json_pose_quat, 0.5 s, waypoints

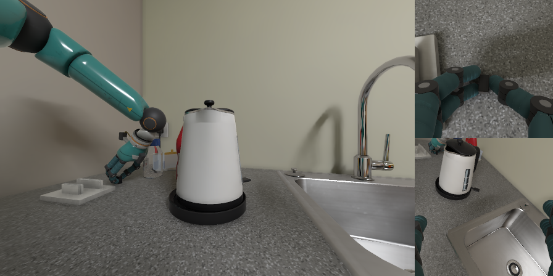R 403 -90 295, 27 87 -42, 93 -12 36, 126, tips 0 -75 146, 12 74 147, -12 74 147. L 281 599 24, -24 60 -76, 94 34 -2, 8, tips 0 13 145, 12 -12 147, -12 -12 147. Base. Head 46 0. Camera 171 65 152, 70 72 0, 72 -70 0
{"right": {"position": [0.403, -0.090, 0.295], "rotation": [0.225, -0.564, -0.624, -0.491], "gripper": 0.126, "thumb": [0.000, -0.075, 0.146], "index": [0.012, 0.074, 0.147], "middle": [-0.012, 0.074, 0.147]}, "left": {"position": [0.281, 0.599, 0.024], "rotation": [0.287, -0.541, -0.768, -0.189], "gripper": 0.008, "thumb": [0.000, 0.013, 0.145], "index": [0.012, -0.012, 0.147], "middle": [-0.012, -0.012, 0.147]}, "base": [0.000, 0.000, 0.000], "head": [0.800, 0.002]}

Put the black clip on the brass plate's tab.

{"left": {"position": [0.281, 0.598, 0.036], "gripper": 0.000, "thumb": [0.000, 0.009, 0.145], "index": [0.012, -0.009, 0.146], "middle": [-0.012, -0.010, 0.146]}}
